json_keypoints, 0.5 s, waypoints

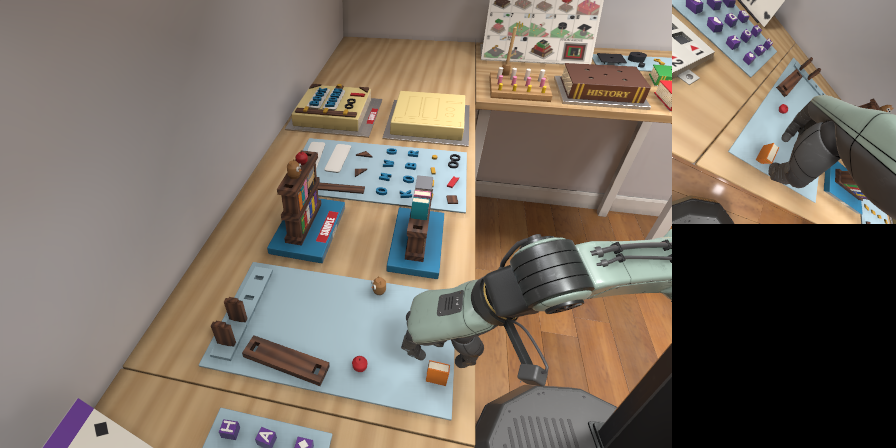R 473 98 77, -15 -15 -98, 97 -21 -12, 27, tips 20 24 148, 20 88 150, 8 52 89, -13 49 79. Camera 582 487 690, 9 -75 -66, -100 -9 -3
{"arm": {"points": [490.7, 115.6, 194.3, 450.0, 102.3, 79.8, 495.4, 92.7, 74.3], "thumb": [19.6, 24.4, 148.3], "index": [19.5, 88.2, 150.1], "middle": [8.0, 52.3, 89.2], "ring": [-13.3, 48.7, 79.4]}}

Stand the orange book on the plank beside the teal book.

{"arm": {"points": [490.6, 115.1, 154.9, 449.2, 102.9, 40.5, 494.4, 93.0, 34.7], "thumb": [19.6, 24.3, 148.3], "index": [19.3, 87.9, 150.0], "middle": [7.8, 52.7, 89.2], "ring": [-13.3, 48.7, 79.3]}}
